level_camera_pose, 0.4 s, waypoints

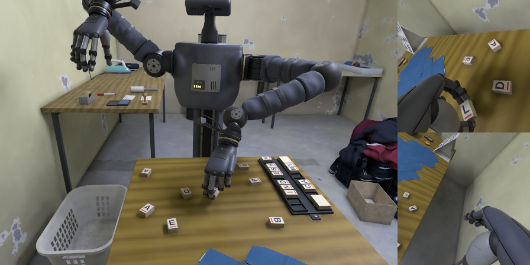R -285 98 749, 0 100 0, -14 0 -99, 96, tips 15 -12 123, 21 106 124, 4 106 125, -13 107 122, -28 104 102. L 55 426 608, 0 100 0, 42 1 91, 33, tips 15 -21 124, 23 -68 125, 6 -68 125, -10 -40 66, -21 -39 59. Base. Camera 465, 1 38 93, 100 -3 0
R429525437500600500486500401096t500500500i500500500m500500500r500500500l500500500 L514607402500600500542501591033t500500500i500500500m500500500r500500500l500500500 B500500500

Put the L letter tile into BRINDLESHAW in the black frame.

L526601408500600500561500579018t501491499i500503499m500505498r500500495l501500497
